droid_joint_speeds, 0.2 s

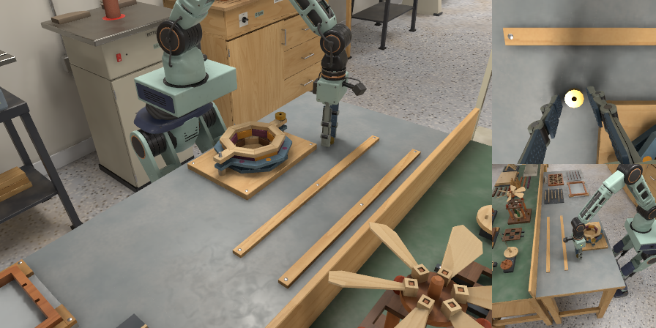R joints -15 35 0 103 0 42 -1, 507 127 28, 0 0 -100, 28 -96 0, 46. Torso joints 359. Base. Camera 1081 -785 662, -59 58 -56, 73 68 -5

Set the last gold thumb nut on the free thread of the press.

[-0.02, -0.02, -0.01, 0.03, -0.02, -0.05, 0.02, 0.88, 0.000, 0.000, 0.000, 0.00]
